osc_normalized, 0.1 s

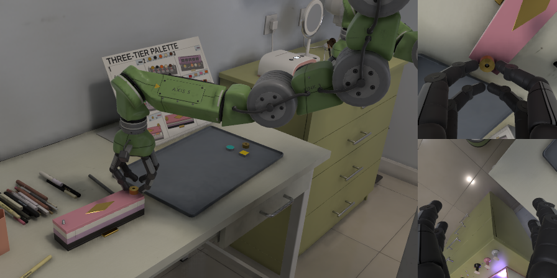R 436 -259 203, 0 0 -100, 60 80 0, 126, tips 18 -74 147, 18 74 147, -18 74 147, -18 -74 147. L 463 454 72, 5 -5 -100, 74 67 0, 23, tips 19 18 147, 18 -20 146, -18 -10 143, -18 8 143. Base. Camera -418 964 695, 69 -57 -44, -61 -79 6

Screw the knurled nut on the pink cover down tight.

[0.000, 0.000, 0.000, 0.000, 0.000, 0.000, -1.00, 0.000, 0.000, 0.000, 0.000, 0.000, 0.000, 0.000, 0.000, 0.000, 0.000, 0.000, 0.000, 0.008, 0.020, 0.000, -0.001, 0.001, 0.327, 0.51, 0.000, 0.000, 0.000, 0.000, 0.000, 0.000, 0.000, -0.016, 0.007, 0.000, 0.020, 0.007, 0.000, 0.000, 0.000]
